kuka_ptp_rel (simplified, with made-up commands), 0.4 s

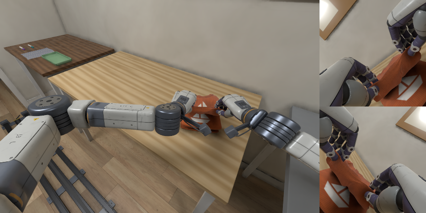R joints 40 59 -43 128 -157 53 -133, 567 -194 131, 52 12 -84, 79 29 53, 0, tips 21 47 122, 20 63 127, 3 55 125, -13 50 122, -27 52 109. L joints 79 22 -89 114 11 -72 78, 573 -70 131, 52 -16 -84, -76 36 -54, 0, tips 18 -48 121, 23 -63 127, 4 -60 126, -13 -52 122, -28 -54 109. Torso joints 577. Base. Camera 134 8 517, 75 7 -66, 10 -100 0

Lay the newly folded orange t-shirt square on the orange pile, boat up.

R: PTP_REL {A1 -1.32, A2 0.92, A3 0.54, A4 1.99, A5 -1.44, A6 0.34, A7 1.37}
L: PTP_REL {A1 0.11, A2 0.13, A3 -0.17, A4 1.97, A5 -0.11, A6 -1.78, A7 0.54}
